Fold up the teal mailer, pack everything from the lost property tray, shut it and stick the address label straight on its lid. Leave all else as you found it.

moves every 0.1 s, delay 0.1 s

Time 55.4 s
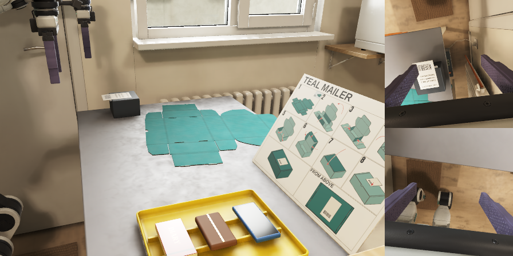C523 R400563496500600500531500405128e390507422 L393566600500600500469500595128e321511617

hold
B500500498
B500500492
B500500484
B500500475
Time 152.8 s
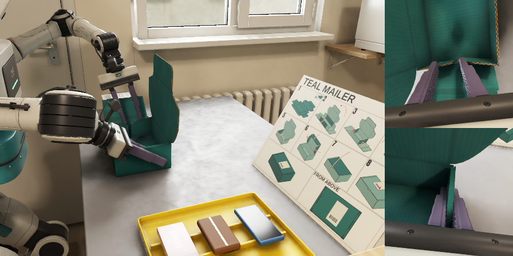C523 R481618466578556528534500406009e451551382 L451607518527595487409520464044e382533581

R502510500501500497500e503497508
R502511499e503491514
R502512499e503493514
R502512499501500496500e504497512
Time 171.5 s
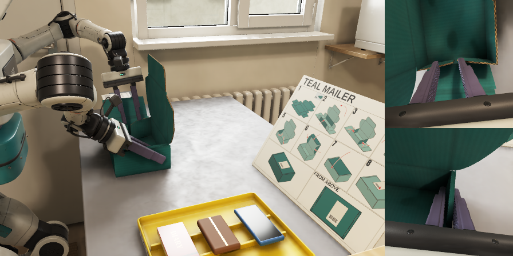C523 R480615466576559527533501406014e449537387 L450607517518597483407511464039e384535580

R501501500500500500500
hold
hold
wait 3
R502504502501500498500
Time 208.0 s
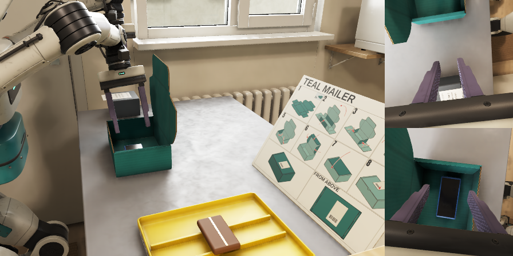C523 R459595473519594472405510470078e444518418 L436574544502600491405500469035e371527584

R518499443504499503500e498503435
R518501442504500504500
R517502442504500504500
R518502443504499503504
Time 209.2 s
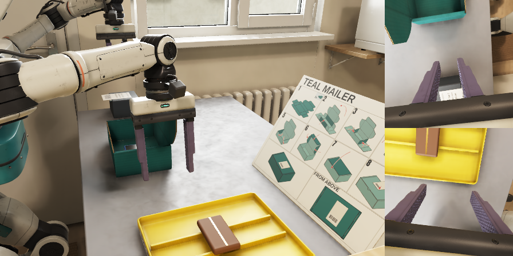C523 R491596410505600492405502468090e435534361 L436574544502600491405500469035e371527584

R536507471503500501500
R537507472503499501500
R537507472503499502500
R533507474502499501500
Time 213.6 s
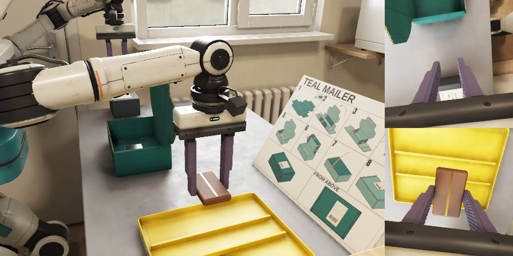C523 R508594396500600499406500467057e439536366 L436574544502600491405499469035e371527584

R453499540501501501500
R453501541
R454501542
R458500546501501501500e502489509
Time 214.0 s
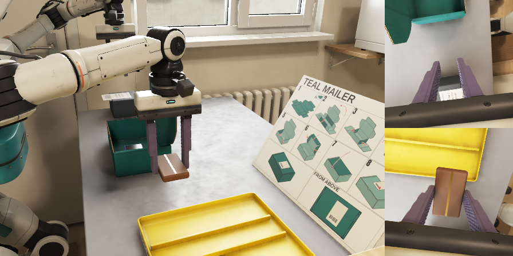C523 R487592413501600499405501468057e435534360 L437574543502600491405499469035e371526584

R464500550
R471501554
R476501558
R480501560e516485543
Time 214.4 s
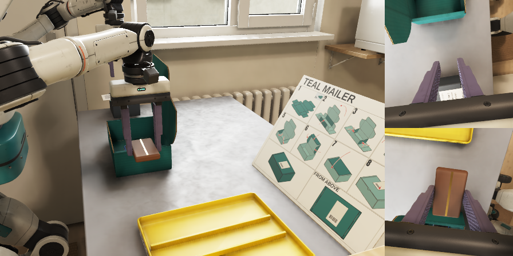C523 R472592435501600499405501469057e438529368 L436574543502600492405499469035e371527584

R483501560501501501500e514486547
R483500560e512489550
R483502559e509492550
R485512554
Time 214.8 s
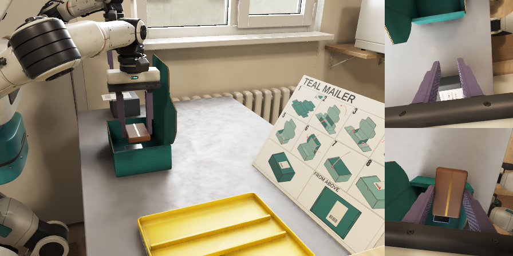C523 R463593461500600499405499470057e444523389 L436574543502600492405500469035e371527584

R488524546
R493537527
R498544509
R500538501
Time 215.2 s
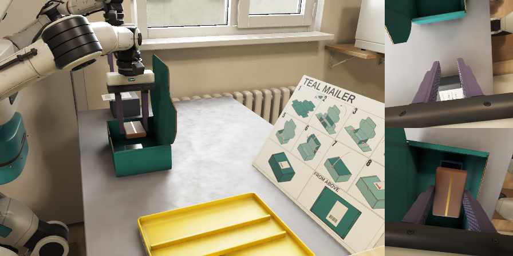C523 R458602480500600499405499470057e448525407 L436574544502600492405500469035e371527584

R501526500
R500513500
hold
hold
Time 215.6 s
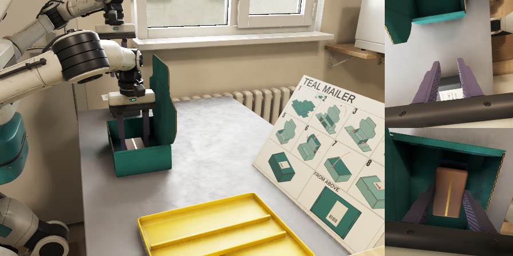C523 R458615480500600500405500470057e450531407 L437574543502600492405500469035e371527584

hold
R500501500
R500503500e499497502
R500506500e500499502
R500506500
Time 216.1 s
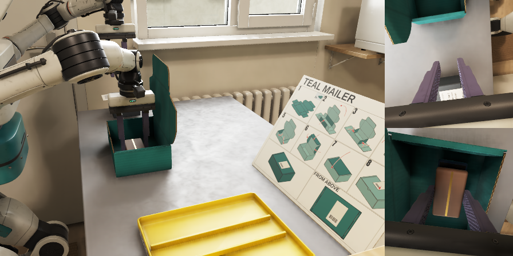C523 R458615480500600500405500470057e450530407 L436574543502600492405500469035e371527584

R500506500
R500505500
R500505500
R500500500
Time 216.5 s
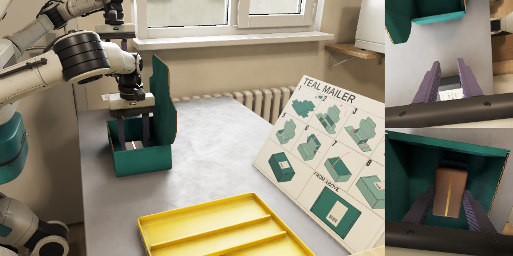C523 R458617480500600500405500470057e450531408 L436574543502600492405500469035e371526584

hold
hold
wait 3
R500500500500500500520
hold
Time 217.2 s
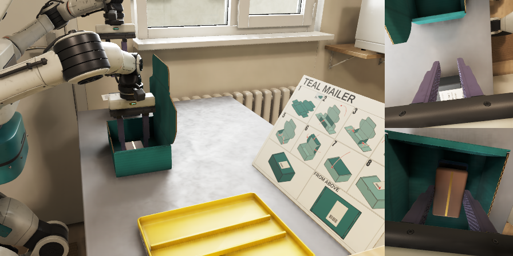C523 R458617480500600500405500470057e450531408 L436574543502600491405500469035e371526584

hold
hold
hold
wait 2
R501498500
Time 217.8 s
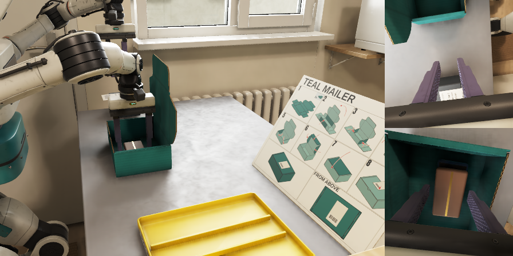C523 R458617480500600500405500470077e450531408 L436574543502600492405500469035e371526584

R500493500
R499474500
R498455499
R498447496
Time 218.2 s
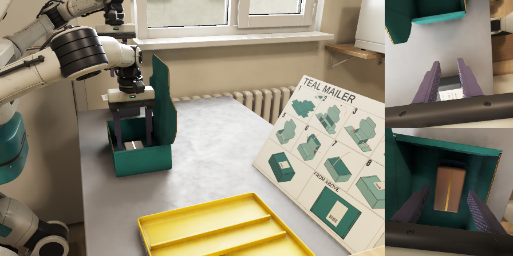C523 R458609480500600500405500470077e450529407 L437574543502600491405500469035e371526584

R498448493501500501494
R499452491509501503500e491487470
R499456489517500506489e492498452 L501498498
R500459486521500507500e492508445 L503491488498500499500
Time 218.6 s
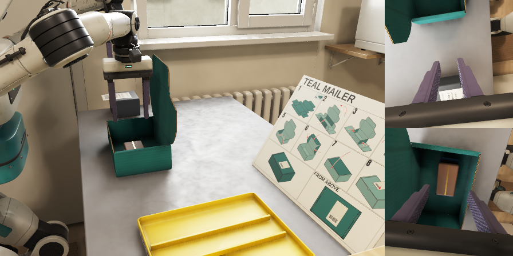C523 R457586477497599510405500470072e445521399 L436574544502600491405499469035e371526584

R501460484522500508494 L506483479496500499500
R504461484522500508500 L510479476495500499500
R508464484522500507495 L514479478495500498500
R515469487522500508500 L520483486494501498500
